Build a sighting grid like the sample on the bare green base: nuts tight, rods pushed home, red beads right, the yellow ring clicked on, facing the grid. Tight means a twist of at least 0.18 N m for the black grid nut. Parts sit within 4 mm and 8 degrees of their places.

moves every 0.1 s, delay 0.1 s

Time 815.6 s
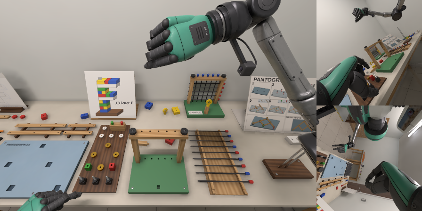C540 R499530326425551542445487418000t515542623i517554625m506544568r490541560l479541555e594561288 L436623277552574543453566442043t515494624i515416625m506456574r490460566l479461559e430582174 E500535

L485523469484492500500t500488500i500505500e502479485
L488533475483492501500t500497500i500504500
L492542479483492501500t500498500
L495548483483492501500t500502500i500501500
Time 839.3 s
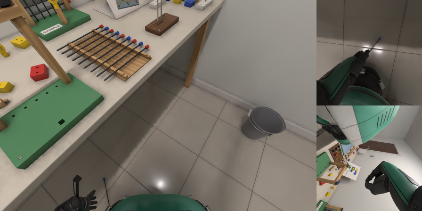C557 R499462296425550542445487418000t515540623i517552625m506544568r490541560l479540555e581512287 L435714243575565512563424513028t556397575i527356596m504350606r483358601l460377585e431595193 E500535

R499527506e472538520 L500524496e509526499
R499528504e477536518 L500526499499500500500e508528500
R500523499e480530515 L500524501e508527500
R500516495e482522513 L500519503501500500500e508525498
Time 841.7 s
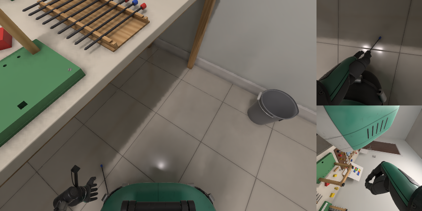C564 R499454286425550542445487418000t515540623i518552625m506544568r490541560l479540555e565510287 L435705234575565512563424513037t559404574i527356596m504347604r483359602l463383592e437589182 E500535

L501512506503500505500t509505500r500498498e497504507
L502520510504500507500t509505500m500498497r500498498e495506512
L501523512505501509500t509506500r500498497e495507516
L502523512504500508500t508506500e498508519
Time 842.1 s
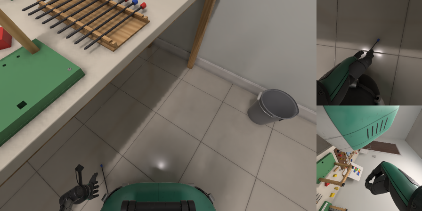C564 R499453286425550542445487418000t515540623i517552625m506544568r490541560l479540555e565510287 L435711236571569515568428510042t569410574i527356596m504349605r483357600l463383592e436590185 E500535

L502522510504500508500t507506501m500497497r500498497e498508521
L501521508503500506500t506507503r500498497e499508523
L500519505502500504500t502508505r500498497
L500516503501500502500t500508507m500498497
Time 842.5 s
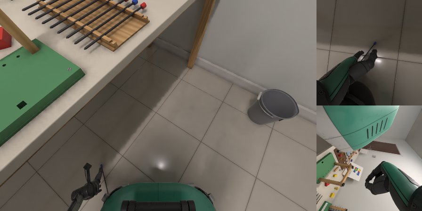C564 R499453286425550542445487417000t515540623i517552625m506544568r490541560l479540555e565510287 L435720241564574518575434506051t578418576i527356596m504347603r483358601l463383592e435593193 E500535

L501513500t499507507m500498497r500498497
L500509500t498505507r500498497
L499506500t498504505m500501501
L499504500t497503504r500498497
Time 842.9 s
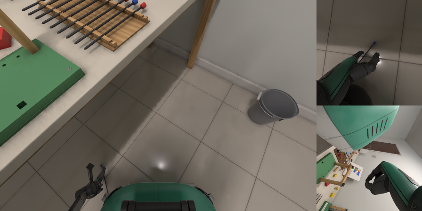C564 R499454286425550542445487418000t515540623i517552625m506544568r490541560l479540555e565510287 L435725241564575519576435505060t576426584i527356596m504345600r483359603l463383592e436595201 E500535

L500502500t498502503
L500501500t498501503r500498497
hold
Lr499498498
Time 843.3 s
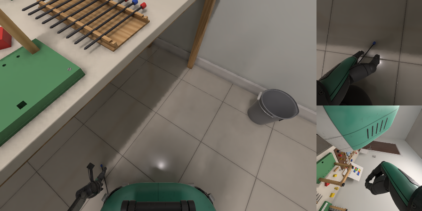C564 R499454286425550542445487418000t515540623i517552625m506544568r490541560l479540555e565510287 L435726241563575518576435506062t574428588i527356596m504347602r484360604l463383592e436596204 E500535

hold
hold
L501505500r500498498
L501509500r500498498
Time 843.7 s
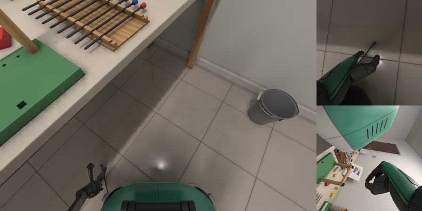C564 R499454286425550542445487418000t515540623i517552625m506544568r490541560l479540555e565510287 L435726241563575518576435506062t573428589i527356596m504347602r483358602l463383592e436596204 E500535

L502510502500500499500r500498498
L503507502r500498497
L506503504
L509501503500500499500r500498497
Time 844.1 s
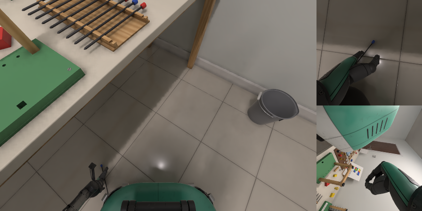C564 R499454286425550542445487418000t515540623i517552625m506544568r490541560l479540555e565510287 L436730241564574518575434506062t573428589i527356596m504347602r483357600l463383592e436597213 E500535

L510499505501500498500r500498497
L510499505r500498497
L510498504500500498500
L510498504499500498500r500498497
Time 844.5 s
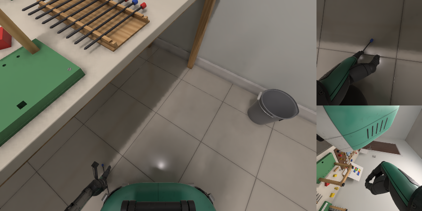C564 R499454286425550542445487418000t515540623i517552625m506544568r490541560l479540555e565510287 L440730243565573519574433505062t573428589i527356596m504347602r483358602l463383592e437597214 E500535

L510498504499500497500r500498497
L510498505499500497500
L510498504499501497500r500498497
L510498504499501497500
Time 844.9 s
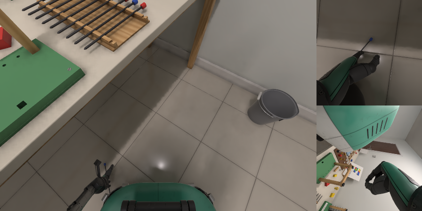C564 R499454286425550542445487418000t515540623i517552625m506544568r490541560l479540555e565510287 L444729245568571518571430506062t573428589i527356596m504347602r483359603l463383592e438597214 E500535

L510498504499500497500r500498497
L509498503
L509499503499500498500r500498498
L508499502498500498500
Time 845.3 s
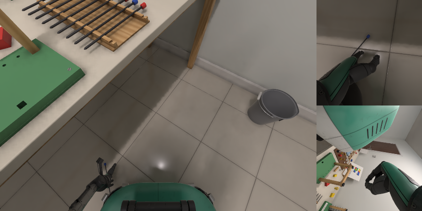C564 R499454286425550542445487417000t515540623i517552625m506544568r490541560l479540555e565510287 L448728246571569517569428507062t573428589i527356596m504347602r484360604l463383592e439597214 E500535

L508499503498500498500
L507499501r499498498
L505499501500500499500r499498498
L502499500r499498498
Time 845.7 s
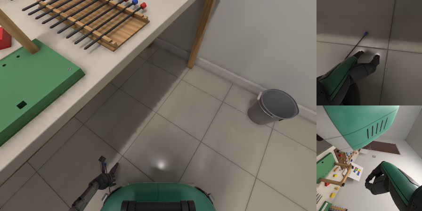C564 R499454286425550542445487417000t515540623i517552625m506544568r490541560l479540555e565510287 L452728247572568515567426508062t573428589i527356596m504347602r483358601l463383592e440597215 E500535

Lr500498497
hold
Lr500498497
Lr500498497
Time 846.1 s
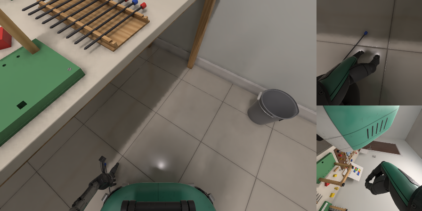C564 R499454286425550542445487418000t515540623i517552625m506544568r490541560l479540555e565510287 L452728247573567515567426508062t573428589i527356596m504347602r483358602l463383592e440597215 E500535

Lr500498497
hold
Lr500498497
L501501498r500498497
L503503496502500501500
L504504495503500502500r500498497
L504504496503500502500
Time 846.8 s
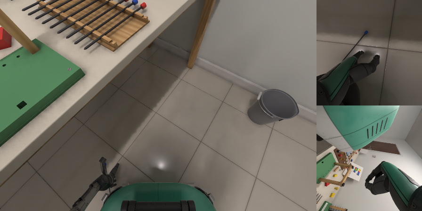C564 R499454286425550542445487418000t515540623i517552625m506544568r490541560l479540555e565510287 L453729246572567516567426507062t573428589i527356596m504347602r483360603l463383592e441597215 E500535

L503502498r500498497
hold
Lr499498498
hold
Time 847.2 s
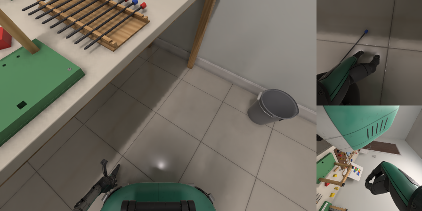C564 R499454286425550542445487418000t515540623i517552625m506544568r490541560l479540555e565510287 L454730245571568518568427506062t573428589i527356596m504347602r484360604l463383592e442597217 E500535

hold
L500500494499500500500r500498498
L500500489498500499500r500498498
L501499486498500499500r500498498
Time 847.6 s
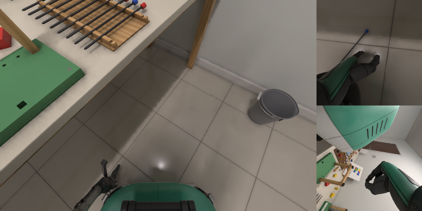C564 R499454286425550542445487417000t515540623i517552625m506544568r490541560l479540555e565510287 L454730244571568517568427506062t573428589i527356596m504347602r483358601l463383592e442597216 E500535

L501499488r500498497
L501501491499500500500
Ri500496499 L501504493r500498497
L501504494r500498497
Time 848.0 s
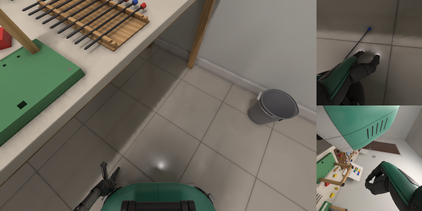C564 R499454286425550542445487417000t515540623i517552625m506544568r490541560l479540555e565510288 L454730241572568515568427507062t573428589i527356596m504347602r483358601l463383592e442597214 E500535

L502503495r500498497
Lm500495495
R496501503i501497499 L501500500500500498500m500494494e499500496
L502499499m501493493e496501486
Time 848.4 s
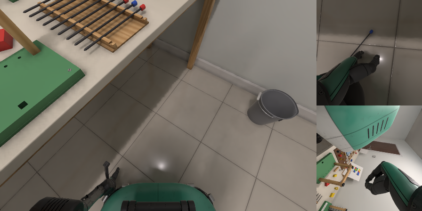C564 R499454286424550542445487418000t515540623i517551625m506544568r490541560l479540555e565511288 L451732242564575514575435507058t573428589i527356596m500355610r483359602l463383592e444597225 E500535

Le493502478
hold
hold
L501496500502500495500
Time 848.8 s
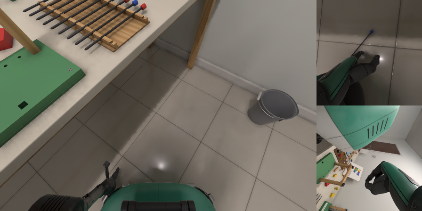C564 R499454286425550542445487417000t515540623i517551625m506544568r490541560l479540555e565511288 L452733241565575513575434508061t573428589i527356596m506348603r483359602l463383592e444597226 E500535

L501494500m499500501
L502491499e489500454
L502488500e489498457
L502487501e491497467
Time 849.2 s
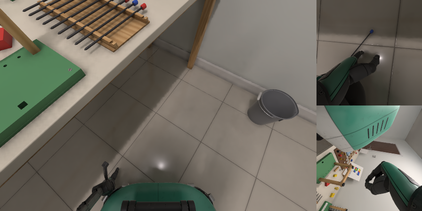C564 R499454286425550542445487418000t515540623i517551625m506544568r490541560l479540555e565510288 L452731240566573514573432508061t573428589i527356596m505347604r483359602l463383592e442597215 E500535

L501488502e495496476
L500491502e497497485
L500495502e498498493
L500498501500500500500e499499498
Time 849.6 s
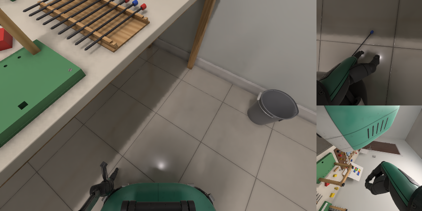C564 R499454286425550542445487417000t515540623i517551625m506544568r490541560l479540555e565510288 L452727241567572514572431508061t573428589i527356596m505348604r483359602l463383592e440596204 E500535

hold
hold
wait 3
L501500501
hold
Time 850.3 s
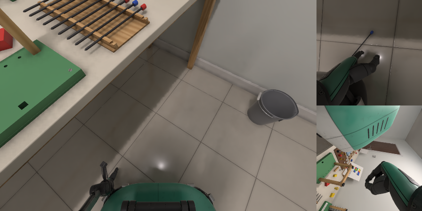C564 R499454286425550542445487417000t515540623i517551625m506544568r490541560l479540555e565511288 L452726241567573514572431508061t573428589i527356596m505348604r483359602l463383592e440596204 E500535

hold
hold
R500500500e496501501 L500501500e506501500
R500501500e491503502 Le517503499
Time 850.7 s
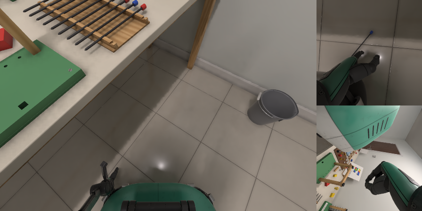C564 R499454286425550542445487418000t515540623i517551625m506544568r490541560l479540555e565511288 L452727241567573514572431508061t573428589i527356596m505348604r483359602l463383592e440596204 E500535

Re490504502 L500501499e523503499
Le519502500
hold
hold
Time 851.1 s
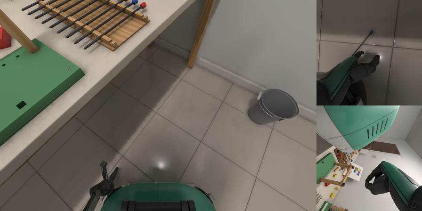C564 R499454286424550542445486417000t515540623i517551625m506544568r490541560l479540555e562511288 L452726240568572514572431508061t573428589i527356596m505348604r483359602l463383592e447597203 E500535

hold
L493500498501499500500
Ri500498499 L486500496501499501500
L481500494501499501500
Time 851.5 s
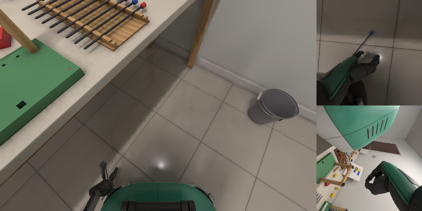C564 R499454286425550542445487417000t515540623i517551625m506544568r490541560l479540555e562511288 L450726240567572515572431508061t573428589i527356596m505348604r483359602l463383592e447597204 E500535

L482500495501499501500
L482501494501499501500
L484502495501500501500
L489505497
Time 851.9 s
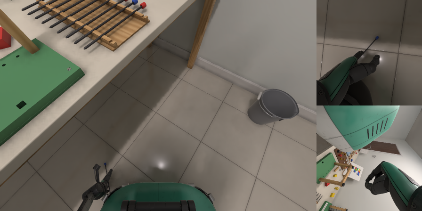C564 R499454286425550542445487417000t515540623i517552625m506544568r490541560l479540555e562511288 L443727238566573517573432508061t573428589i527356596m505348604r483359602l463383592e443596203 E500535

L494507499501500500500
L499508500
L500508500
L503505503
